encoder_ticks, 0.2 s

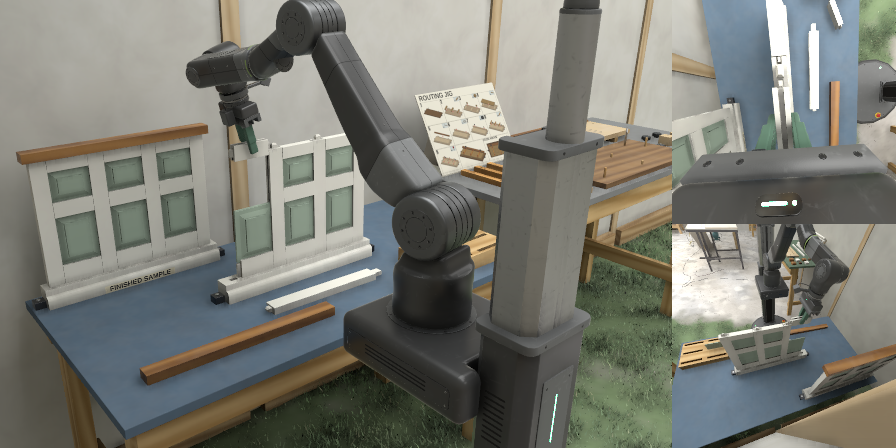R joints -9 51 50 -15 82 101, 712 -23 393, 0 -26 -97, -100 0 0, 19. Torso joints 519. Base. Camera -674 817 821, 73 -58 -37, -63 -78 0
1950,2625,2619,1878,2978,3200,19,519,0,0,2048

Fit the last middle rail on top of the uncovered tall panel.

1950,2634,2634,1877,2954,3206,0,519,0,0,2048
